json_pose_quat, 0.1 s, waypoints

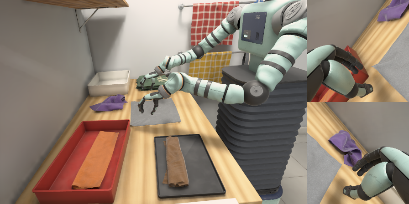R 605 -154 866, 26 -1 -97, 96 4 26, 32, tips 12 17 105, 18 62 106, 4 61 105. L 607 152 866, 27 2 -96, -95 15 -26, 32, tips 13 -17 105, 18 -62 105, 3 -62 105. Base. Camera 599 885 1258, -3 -90 -43, -100 5 -5
{"right": {"position": [0.605, -0.154, 0.866], "rotation": [0.098, 0.685, 0.716, 0.088], "gripper": 0.032, "thumb": [0.012, 0.017, 0.105], "index": [0.018, 0.062, 0.106], "middle": [0.004, 0.061, 0.105]}, "left": {"position": [0.607, 0.152, 0.866], "rotation": [0.107, -0.647, 0.751, -0.081], "gripper": 0.032, "thumb": [0.013, -0.017, 0.105], "index": [0.018, -0.062, 0.105], "middle": [0.003, -0.062, 0.105]}, "base": [0.000, 0.000, 0.000]}

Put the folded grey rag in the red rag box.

{"right": {"position": [0.576, -0.159, 0.872], "rotation": [0.056, 0.699, 0.711, 0.053], "gripper": 0.031, "thumb": [0.013, 0.017, 0.105]}, "left": {"position": [0.579, 0.156, 0.871], "rotation": [0.061, -0.680, 0.729, -0.051], "middle": [0.003, -0.061, 0.105]}}
